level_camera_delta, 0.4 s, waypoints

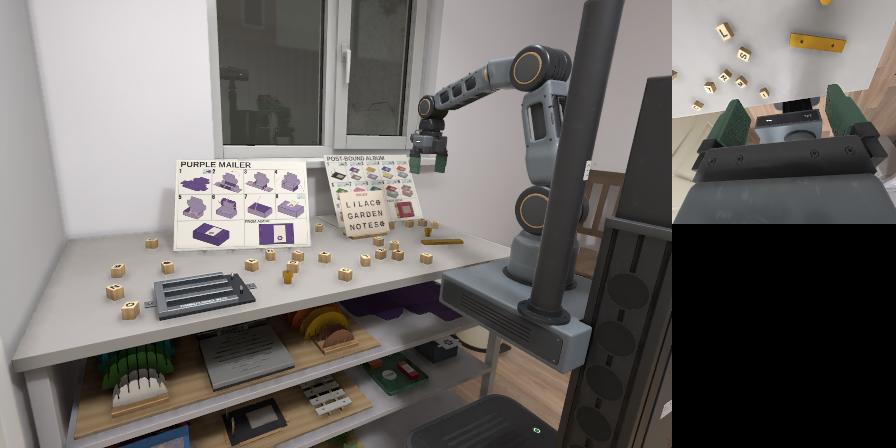R 297 124 1183, 0 100 0, 88 0 47, 94. Base. Camera 1119, 1 26 97, 100 -3 0

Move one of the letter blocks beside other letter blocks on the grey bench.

R501499501500500500500 B519500507
